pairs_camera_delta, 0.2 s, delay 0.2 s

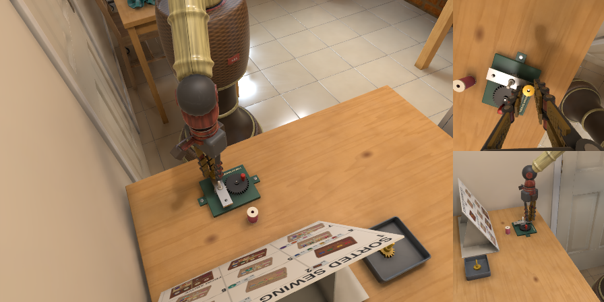R -35 57 787, 8 60 79, -72 -52 47, 24. Camera 714, -9 -60 -79

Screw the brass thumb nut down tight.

position x=+0 y=+0 z=+0 rotation rx=+4.7 ry=+31.6 rz=+41.8 grip=-4
